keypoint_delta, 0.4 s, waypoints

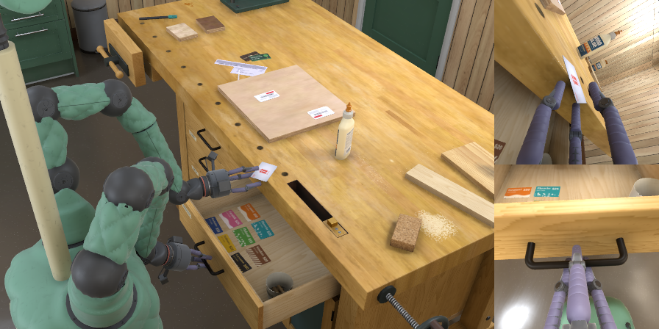R -124 1382 1250, 72 59 38, 67 -41 -62, 18. L 29 1138 1382, 93 3 36, 3 -100 1, 43. Camera 2038, 0 62 78, 100 -1 0

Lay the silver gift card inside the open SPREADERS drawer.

R495500498511494490487508512 L501500500499539500501459501
